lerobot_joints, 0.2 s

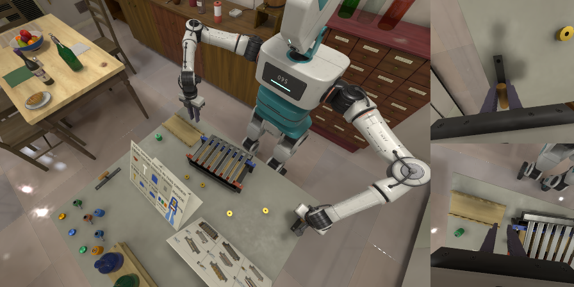R joints 112 59 -114 110 97 -79 34, 442 -285 202, 5 2 -100, -24 97 1, 27. L joints 86 66 -118 87 -85 70 19, 383 442 15, -21 -1 -98, 1 -100 1, 21. Torso joints 400. Base. Camera 755 276 986, -31 -40 -86, -73 68 -5
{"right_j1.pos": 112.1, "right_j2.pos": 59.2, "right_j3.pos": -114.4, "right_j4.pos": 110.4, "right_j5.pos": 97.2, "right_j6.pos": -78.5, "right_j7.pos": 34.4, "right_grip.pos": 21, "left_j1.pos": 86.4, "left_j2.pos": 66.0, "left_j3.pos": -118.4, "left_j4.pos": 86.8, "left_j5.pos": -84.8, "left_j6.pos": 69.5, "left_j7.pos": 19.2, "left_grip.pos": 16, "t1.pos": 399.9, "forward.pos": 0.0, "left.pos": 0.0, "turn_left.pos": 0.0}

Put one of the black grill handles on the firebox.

{"right_j1.pos": 112.1, "right_j2.pos": 59.3, "right_j3.pos": -114.4, "right_j4.pos": 110.5, "right_j5.pos": 97.2, "right_j6.pos": -78.5, "right_j7.pos": 34.4, "right_grip.pos": 21, "left_j1.pos": 88.2, "left_j2.pos": 67.1, "left_j3.pos": -117.7, "left_j4.pos": 89.1, "left_j5.pos": -85.2, "left_j6.pos": 71.6, "left_j7.pos": 20.5, "left_grip.pos": 0, "t1.pos": 400.0, "forward.pos": 0.0, "left.pos": 0.0, "turn_left.pos": 0.0}
